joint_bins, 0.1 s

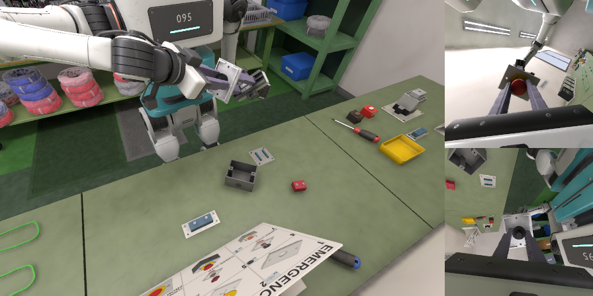R joints 116 48 -113 110 -17 51 125, 359 -4 347, -26 82 -51, -95 -13 29, 35. L joints -15 7 -2 123 -58 62 -140, 345 37 322, 26 -82 51, -45 -57 -69, 41. Torso joints 381. Base. Camera 782 -267 638, -54 36 -76, 53 85 3

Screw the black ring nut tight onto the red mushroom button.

128 128 128 128 127 127 128 89 128 128 128 128 128 128 128 60 128 128 128 128
